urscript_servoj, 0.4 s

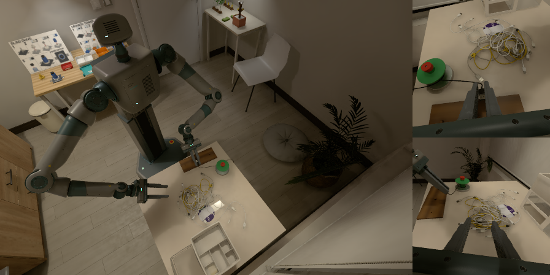R joints 30 73 -76 113 -49 1 -78, 507 -284 139, 55 65 -52, 76 -65 0, 50. L joints 40 26 -87 116 6 -77 -112, 511 -1 80, 57 -24 -79, -39 -92 -1, 14. Torso joints 825. Base. Camera 956 -408 1290, -37 42 -83, 77 64 -2
servoj([0.5310, 1.2671, -1.3201, 1.9668, -0.8513, 0.0217, -1.3581]) # right
rq_move(155) # right
servoj([0.6987, 0.4531, -1.5114, 2.0328, 0.1114, -1.3430, -1.9526]) # left
rq_move(226) # left
set_torso([0.825])
set_base([0.000, 0.000, 0.0000])

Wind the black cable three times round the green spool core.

servoj([0.8760, 0.2262, -1.4582, 1.9152, 0.3252, -1.4040, -2.0619]) # left
rq_move(255) # left
